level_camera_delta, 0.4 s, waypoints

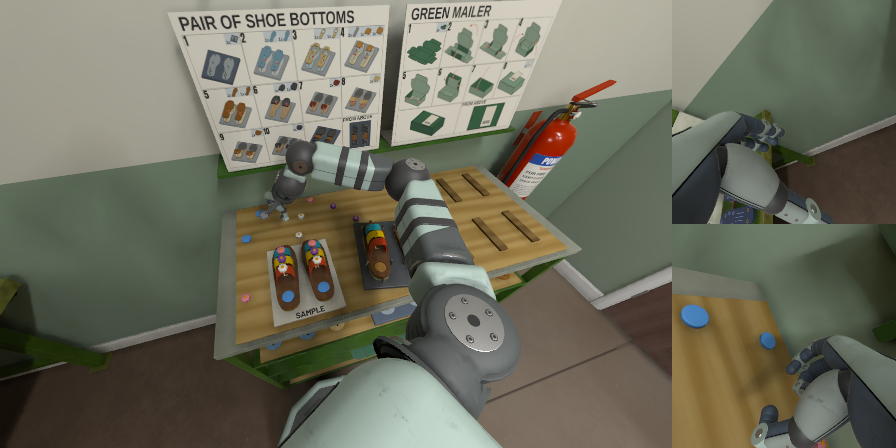R -176 503 471, 0 100 0, -67 0 74, 25, tips 14 14 90, 13 65 91, 5 37 62, -8 34 55. L -528 350 -17, 0 100 0, 66 0 -75, 81, tips 13 10 103, 18 -89 104, 3 -89 105, -11 -90 102. Base. Head -41 49. Camera 1456, 0 76 65, 100 0 0

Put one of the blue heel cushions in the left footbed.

R422538537501520501501t500500500i500500500m500500500r500500500 L499501500500500500500
